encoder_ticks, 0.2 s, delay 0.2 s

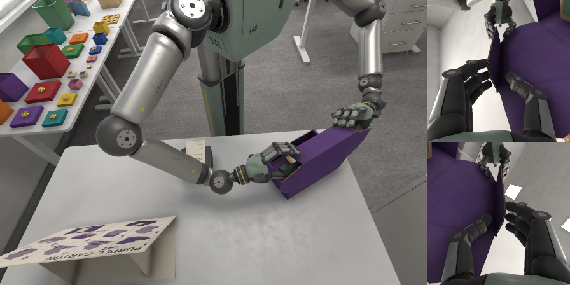R joints 53 67 -120 103 60 39 32, 450 -188 1006, 46 86 23, -61 12 78, 24, tips 0 -22 145, 23 20 146, 0 20 147, -23 19 147. L joints 43 46 -85 91 12 50 19, 491 6 1001, 6 -98 21, 61 -13 -78, 24, tips 0 21 145, 23 -26 146, 0 -21 146, -23 -19 146. Torso joints 789. Base. Camera 591 -530 1566, -51 29 -81, 63 77 -11
2646,2814,684,3222,2730,2495,2406,24,0,-22,145,23,20,146,0,20,147,-23,19,147,2541,2573,1085,3089,2183,2619,2261,24,0,21,145,23,-26,146,0,-21,146,-23,-19,146,789,0,0,2048

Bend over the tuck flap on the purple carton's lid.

2627,2894,676,3242,2728,2528,2511,24,0,-22,145,23,21,146,0,21,147,-23,20,147,2525,2652,1105,3116,2159,2639,2362,24,0,22,145,23,-19,146,0,-20,146,-23,-20,146,790,0,0,2048
